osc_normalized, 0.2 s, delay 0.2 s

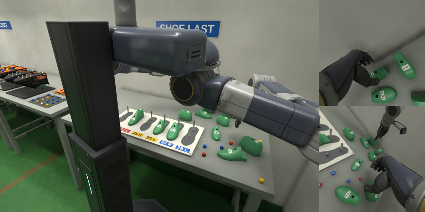R 396 -259 150, 0 0 -100, 81 58 0, 61, tips 15 9 124, 21 85 125, 4 84 125, -13 85 122, -28 87 109. L 663 -39 94, 0 1 -100, -95 -31 0, 57, tips 15 -11 125, 21 -83 125, 4 -83 125, -12 -84 122, -28 -86 109. Base. Camera -311 -438 545, 67 59 -45, 66 -75 0

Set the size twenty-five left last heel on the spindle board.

[0.054, -0.250, 0.012, -0.001, 0.013, -0.151, -0.26, 0.000, 0.000, 0.000, 0.000, 0.000, 0.000, 0.000, 0.000, 0.000, 0.000, 0.000, 0.000, 0.000, 0.000, 0.000, 0.000, 0.000, 0.000, 0.000, 0.000, 0.000, -0.20, 0.000, 0.000, 0.000, 0.000, 0.000, 0.000, 0.000, 0.000, 0.000, 0.000, 0.000, 0.000, 0.000, 0.000, 0.000, 0.000, 0.000, 0.000]
